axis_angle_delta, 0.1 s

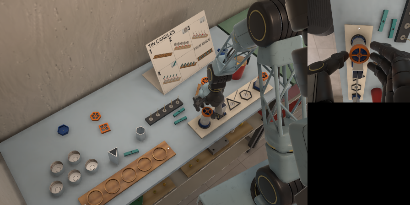R 542 -76 137, 3 0 -100, 99 16 3, 53, tips 0 -37 176, 30 35 178, 0 39 179, -30 35 178. Base. Camera -69 531 1349, 52 -27 -81, -46 -89 0

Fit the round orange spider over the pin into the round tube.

position: 0.0 0.0 0.0; gripper: 6.3; thumb: 0.0 -0.6 0.0; index: 0.0 0.6 0.0; middle: 0.0 0.4 0.0; ring: 0.0 0.6 0.0
